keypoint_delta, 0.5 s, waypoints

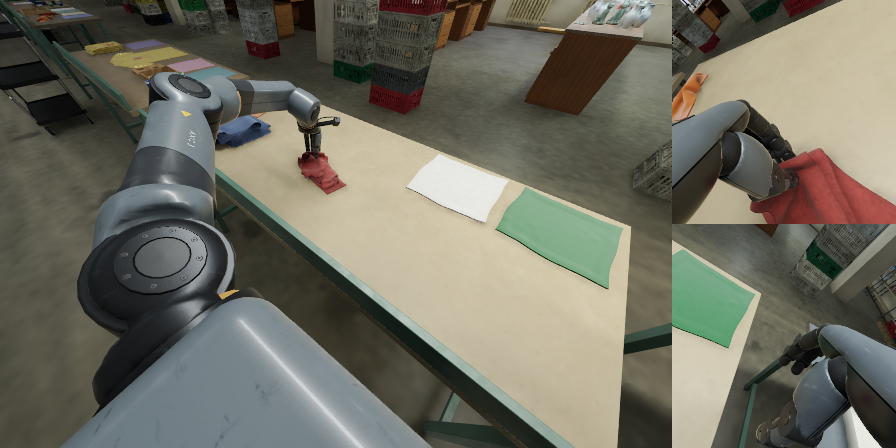R 583 311 75, 0 100 0, 84 0 54, 70, tips 17 4 123, 27 90 125, 6 90 124, -16 90 121. L -74 470 742, 0 100 -7, 5 -7 -100, 5, tips 17 -34 124, 24 -56 125, 6 -55 125, -13 -49 121. Base. Head 38 50. Camera 1311, 0 77 64, 100 0 0

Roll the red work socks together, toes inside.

R500500500497500498504500503t500500500i500501500m500500500r500500500 L500501501500501507501500498t500497499i500501499m500501500r500500500 B500500500
